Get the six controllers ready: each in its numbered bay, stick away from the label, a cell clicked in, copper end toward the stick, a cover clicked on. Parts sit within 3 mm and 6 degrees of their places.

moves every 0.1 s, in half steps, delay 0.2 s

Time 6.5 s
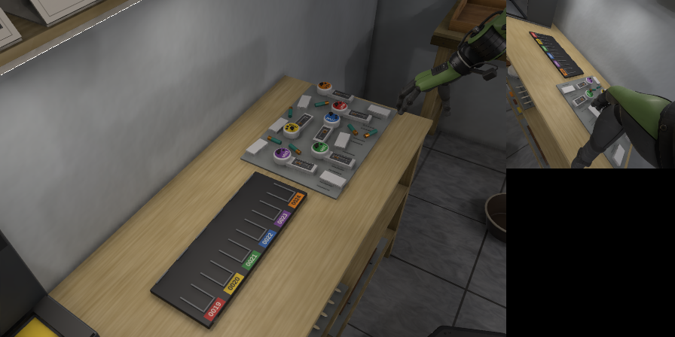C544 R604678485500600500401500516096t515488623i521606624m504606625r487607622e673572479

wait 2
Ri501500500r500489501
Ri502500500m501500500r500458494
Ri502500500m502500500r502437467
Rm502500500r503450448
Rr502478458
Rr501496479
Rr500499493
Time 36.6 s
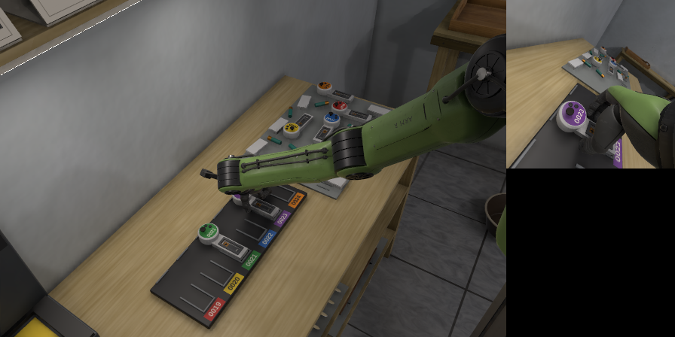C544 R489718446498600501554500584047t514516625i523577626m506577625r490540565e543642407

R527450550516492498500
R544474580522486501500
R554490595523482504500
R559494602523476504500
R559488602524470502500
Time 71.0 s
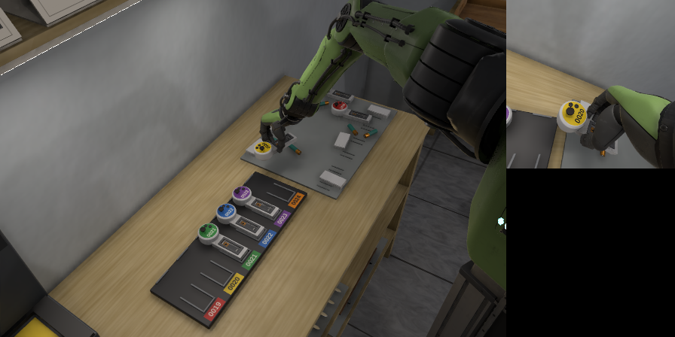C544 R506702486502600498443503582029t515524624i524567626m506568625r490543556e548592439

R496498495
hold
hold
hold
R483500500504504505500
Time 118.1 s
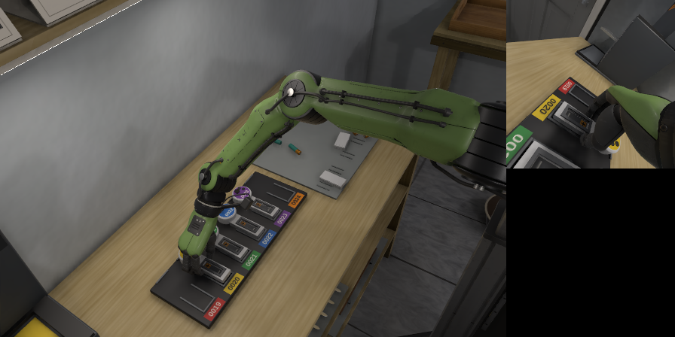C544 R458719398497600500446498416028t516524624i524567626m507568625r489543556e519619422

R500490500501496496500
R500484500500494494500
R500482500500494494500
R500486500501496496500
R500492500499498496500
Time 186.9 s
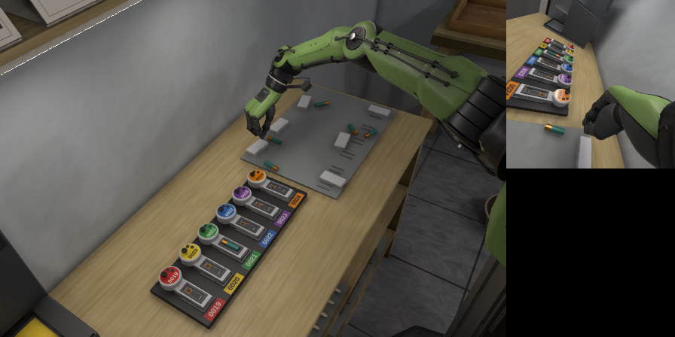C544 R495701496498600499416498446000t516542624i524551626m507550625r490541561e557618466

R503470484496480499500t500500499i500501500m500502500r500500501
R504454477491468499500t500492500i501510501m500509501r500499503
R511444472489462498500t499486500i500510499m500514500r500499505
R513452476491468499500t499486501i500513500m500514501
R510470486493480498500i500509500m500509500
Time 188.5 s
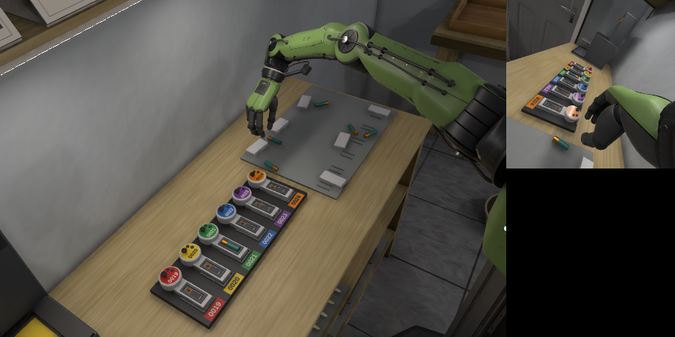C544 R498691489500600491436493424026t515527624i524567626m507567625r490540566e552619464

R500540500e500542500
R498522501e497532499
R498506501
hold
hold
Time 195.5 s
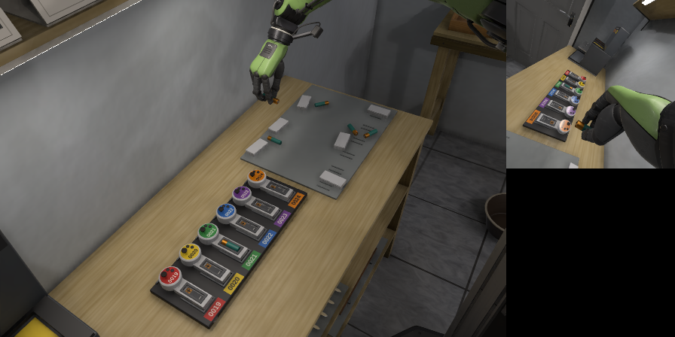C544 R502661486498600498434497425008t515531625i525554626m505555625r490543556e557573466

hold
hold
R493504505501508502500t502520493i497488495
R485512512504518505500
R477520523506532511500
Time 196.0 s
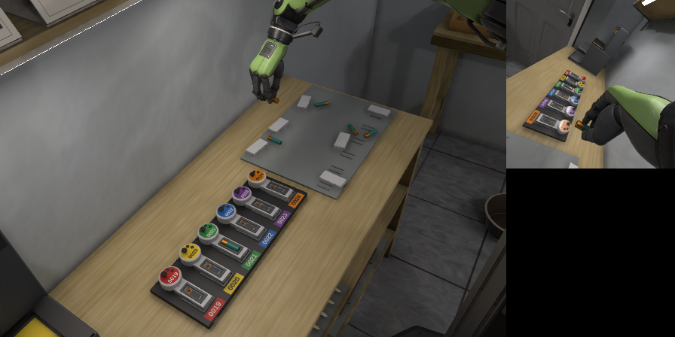C544 R501661486498600498434497425008t515531625i525554626m505555625r490543556e557573466

R468526535507546514500
R466530540505554515500
R466530540504556516500
R468530540502558516500
R469532539501558515500
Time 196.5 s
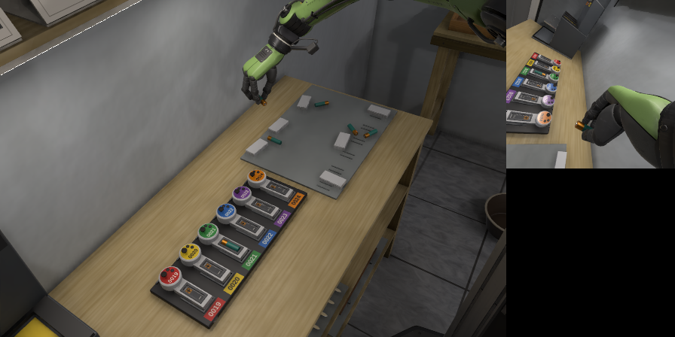C544 R493667494488599505411492455008t515531625i525553626m505555625r490543556e562578467

R474532535499558515500
R479532531497558514500
R484534527495558515500
R487536522494558513500
R491536516494558513500
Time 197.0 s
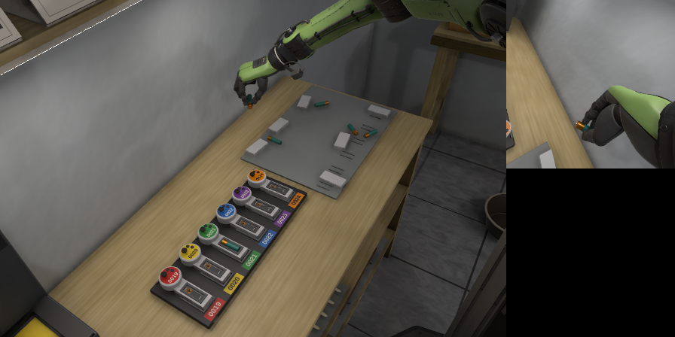C544 R487675503481597512402481501008t515531625i525553626m505555625r490543556e567589465

R493536511491558512500
R496538501491558510500
R500538494491558510500
R503540486488558509500
R504540477488558509500
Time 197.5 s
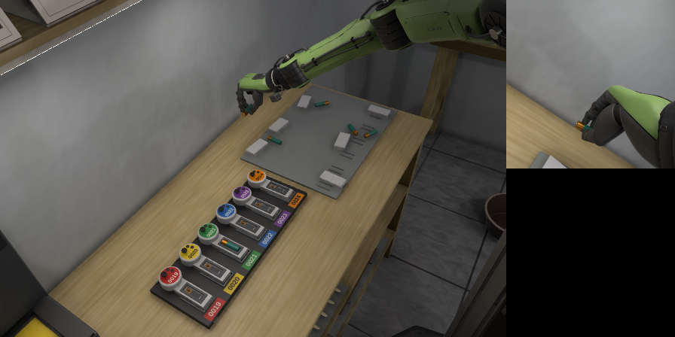C544 R485686506478596516423473558008t515531625i525553626m505555625r490543556e568602460

R505538466488558507500
R506536457487556505500
R510536445486556503500
R510534435486558503500
R510530422487558500500
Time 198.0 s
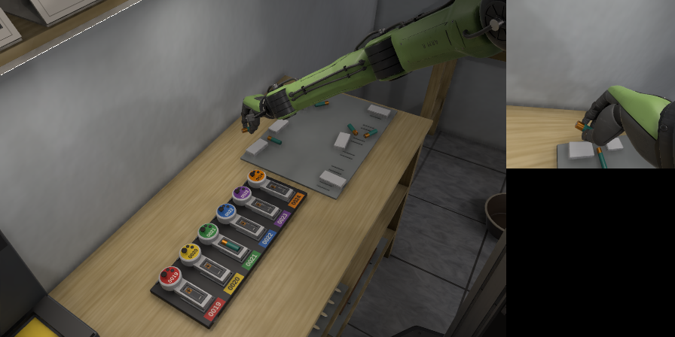C544 R487697498480597516466478592008t515531625i525553626m505555625r490543556e565614450

R509528409487556498500
R509522397487556494500
R509514386486556492500
R509506380488552491500
R512500381490544489500
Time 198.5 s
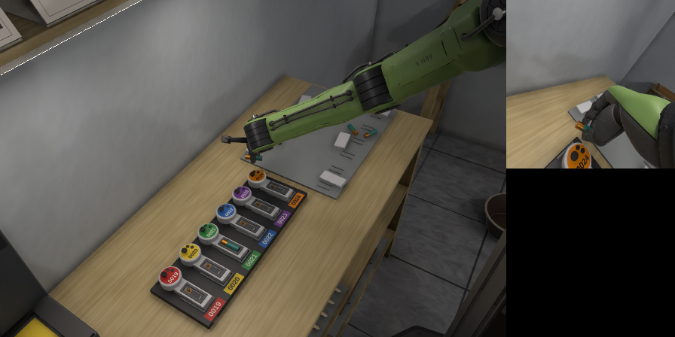C544 R490704473489599512519490598008t515531625i525553626m505555625r490543556e557625436

R510494394491536488500
R509492414493528488500i496488495
R507494442495518491500
R505496466498510494500
R503500484
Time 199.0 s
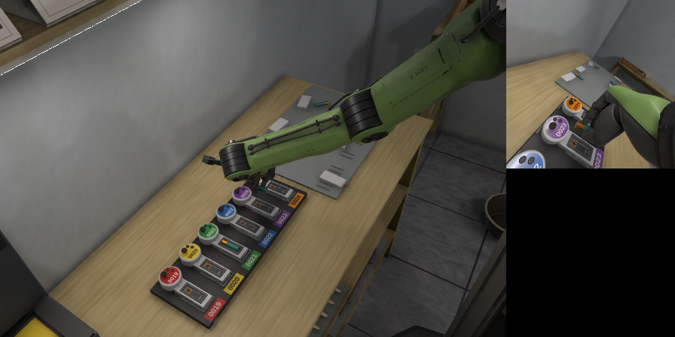C544 R492704447500600507549494587008t515531625i525553626m505555625r490543556e549630420

hold
hold
hold
R505514502500502500500
R510530503498504501500
R510544503497506503500
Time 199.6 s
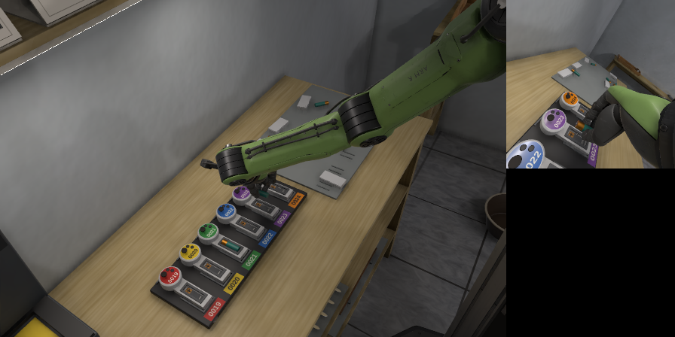C544 R493703442503600505553494585008t515531625i524554626m505555625r490543556e548631418

R507552502495506504500
R504542501494504502500
R503526501496502501500
R500512500499502503500
R502506499
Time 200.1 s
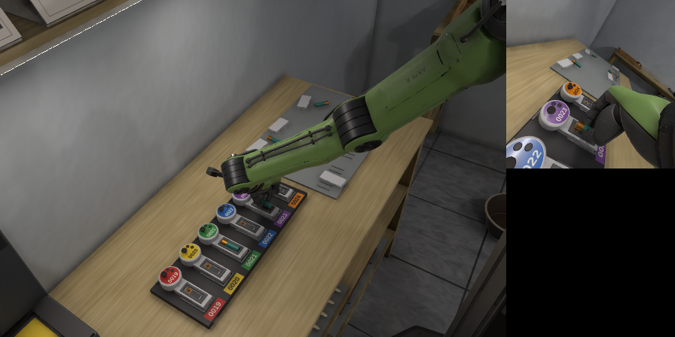C544 R495714443501600502557498582008t515531625i524554626m505555625r490543556e544630414

hold
R500502500
hold
hold
R500500500
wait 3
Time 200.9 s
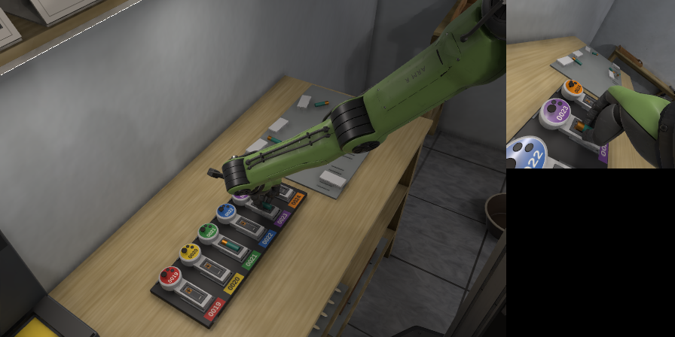C544 R495716443500600502558499582008t515531625i524553626m505555625r490543556e543630413

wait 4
Rt501514496i498491497m500495498
Rt500504499i500497499m500498499
Rt500499500i500501500m500501500
Rt500498500i500502500m500502500
Rt500497500i500503500m500504500
Rt500496500i500505500m500505500r500500501
Rt501495499i499512499m500508500r500498505
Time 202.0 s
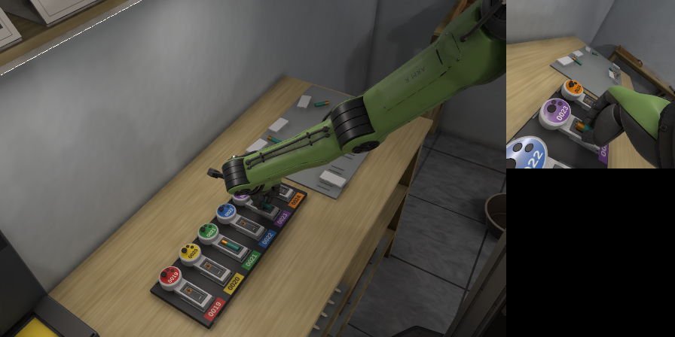C544 R495716443500600502558499582012t514529625i524555626m505556625r490543556e543630413

Rt501500499i499509499m501506500r500497506
Rt501502499i500505499r500498507
Rt500503500r500499505
Rr500500504
hold
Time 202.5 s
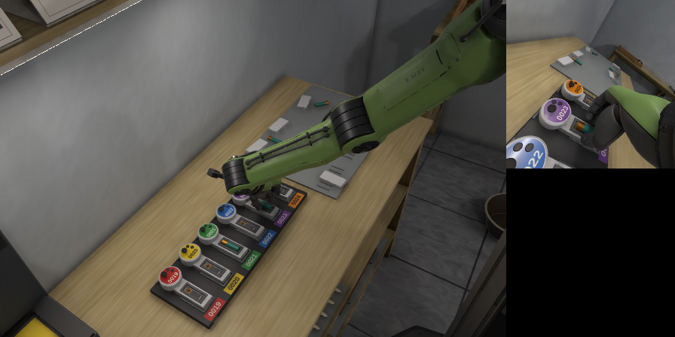C544 R495716443500600501558499582025t515526624i523566625m506565625r490540562e543630413

R500498500t500501500
R499488498502500499500
R498482494
R493486488
R488492483498502501500
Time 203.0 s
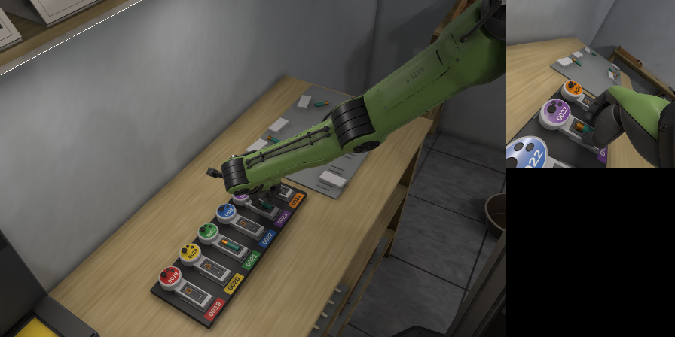C544 R495715443500600502558498582023t515528624i524565625m506565625r490540566e544630413

R484496480496502501500
R488500483
R494506489498500501500
R499510496498500501500
R504514501
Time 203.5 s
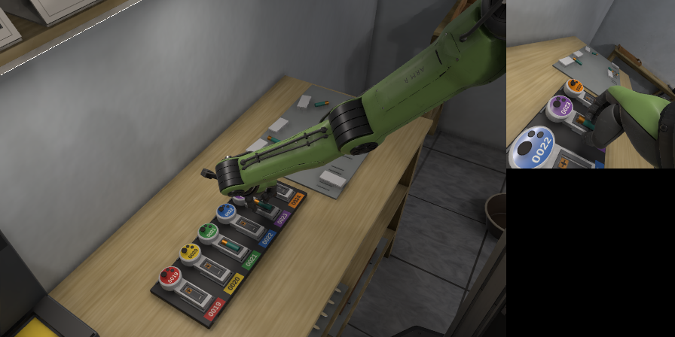C544 R492713439500600500558500581022t515528624i524565625m506565625r490540566e542630412

R506516500m500501501
R508518499
R509516501500500500500i500501501m500502501
Rm500503501
R506512498
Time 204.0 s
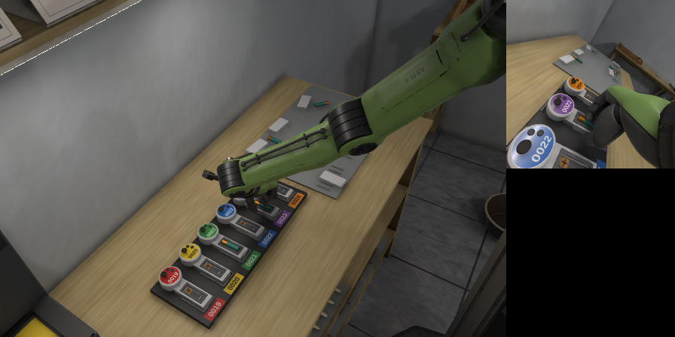C544 R492715439499600500558501581021t515528624i524565625m506564625r490540566e542629411

R499502498m500504502
R494492496i500502501m500505502
R493482498502500499500
R496476499502500499500m500501500
R500484500m500498499
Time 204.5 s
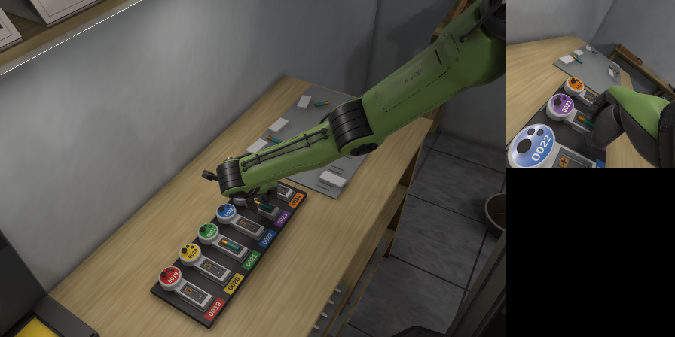C544 R492714439499600500558500581024t515528624i524566626m506567626r490540566e542630411

Ri500499499
R500500500500500500500
hold
R502496499t500498500i500502500m500502500
R500484500502500499500
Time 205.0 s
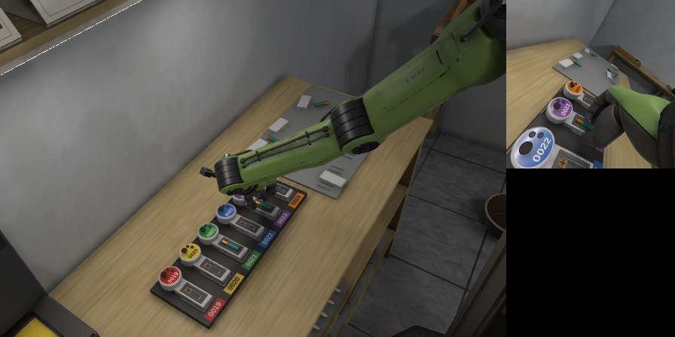C544 R492711439500600501558499581022t515528624i524565625m506566625r490540566e543630412

R502474510504498499500m500501500
R505472543510490503500
R512478579513482506500
R516490607514474510500
R519500621515468512500
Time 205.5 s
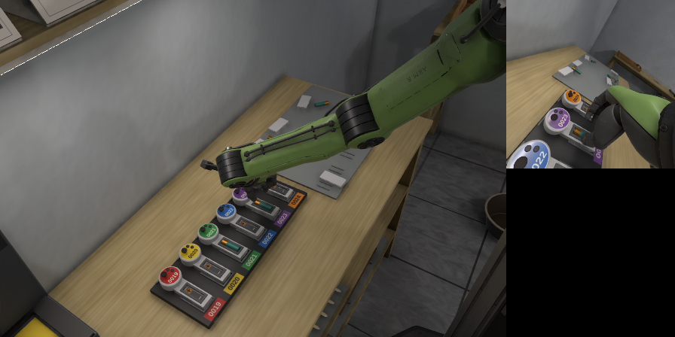C544 R492706445499600507554495584026t515526624i524567625m506567625r490540566e546630417

R522500624514460510500
R525498621515454507500
R533496614514448503500
R539494601511442500500
R542492580507440495500
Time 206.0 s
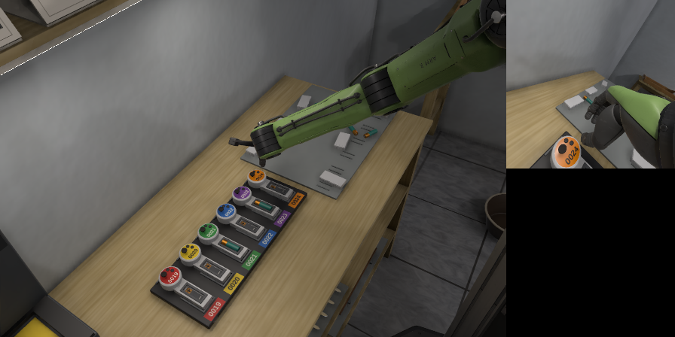C544 R497705475488598516527487596026t515526624i524567625m506567625r490540566e561626436

R543492561505440492500
R546492543502442489500
R549494529499442485500
R556498514494442483500
R561500503491446480500
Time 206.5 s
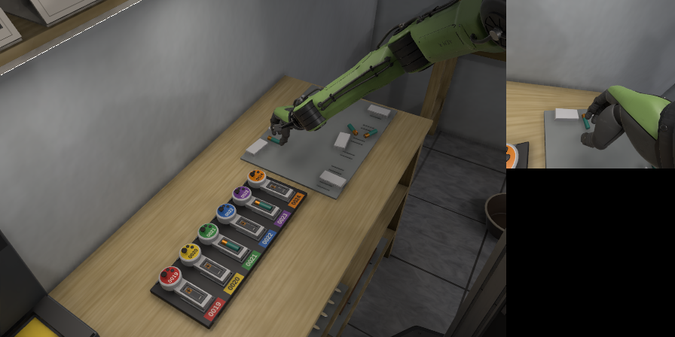C544 R509703496485598513466482593026t515526624i524567625m506567625r490540566e578612455

R559500498491454482500
R550498492492464484500
R535498491493476488500
R523500494495486493500
R512500498497494497500
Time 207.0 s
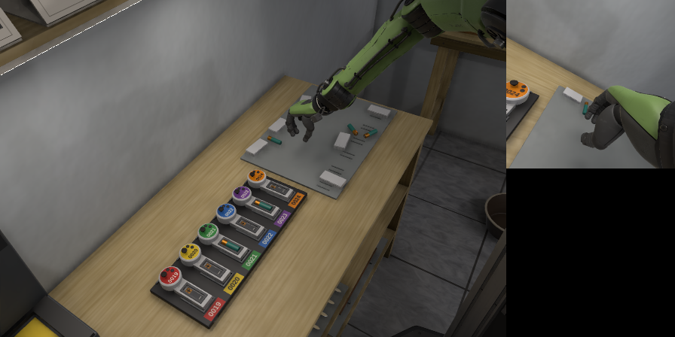C544 R524703496498600502429497570026t515526624i524567625m506567625r490540566e584598464

hold
R502498499
hold
B500500498
B498500489
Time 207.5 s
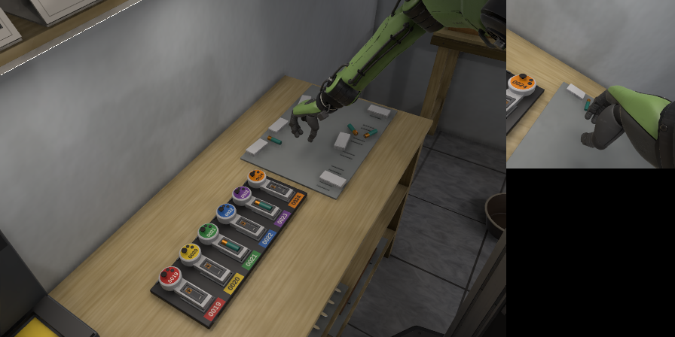C544 R526703495500600500426500567026t515526624i524567625m506567625r490540566e585595465

B495500473
R503500503 B493500456
R506500504 B491500443
R505500502 B490501436
B490501436
